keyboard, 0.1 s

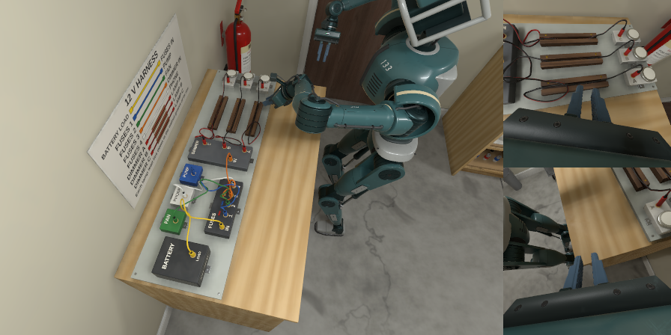R 332 873 1139, -17 78 -60, -95 2 30, 17. L 75 887 880, -56 75 35, 53 0 85, 17. Base. Camera 1019, 1 85 53, 100 -1 0

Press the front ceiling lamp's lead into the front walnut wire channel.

L> a4 s4 k2 q1 l4 z3
